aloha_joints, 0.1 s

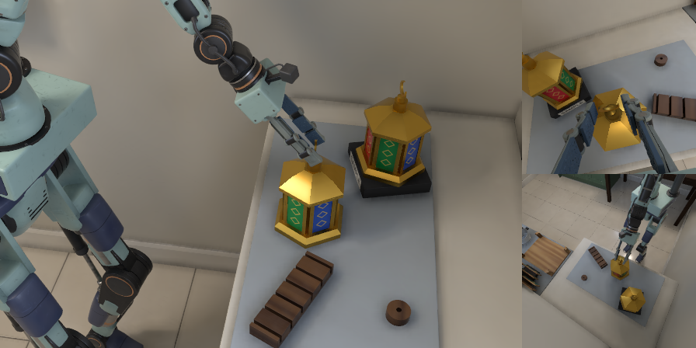R joints -42 24 -20 125 -3 -7 15, 555 207 223, 62 16 -77, 25 -97 0, 45. Torso joints 400. Base. Camera 836 -681 1073, -28 65 -71, 92 40 0
[-0.731, 0.427, -0.344, 2.178, -0.054, -0.122, 0.265, 0.32, 0.400, 0.000, 0.000, 0.000]

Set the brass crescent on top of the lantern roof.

[-0.731, 0.427, -0.344, 2.178, -0.054, -0.122, 0.265, 0.35, 0.400, 0.000, 0.000, 0.000]
